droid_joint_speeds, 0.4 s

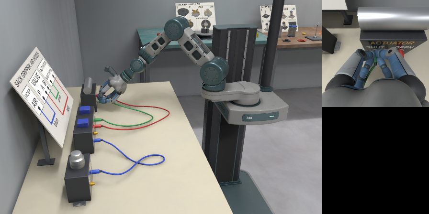R joints 88 35 39 104 -26 -7 108, -119 -708 63, 2 -77 -64, -71 44 -55, 5, tips 0 -6 157, 11 0 158, 0 18 156, -18 0 156. Torso joints 590. Base. Camera 1375 -604 747, -88 12 -45, 14 99 0

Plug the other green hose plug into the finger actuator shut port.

[0.00, -0.01, 0.02, -0.04, 0.01, 0.02, 0.02, 1.00, 0.000, -0.004, 0.001, 0.003, 0.000, 0.003, 0.000, 0.003, 0.002, -0.003, 0.000, 0.002, 0.000, 0.000, 0.000, 0.000]
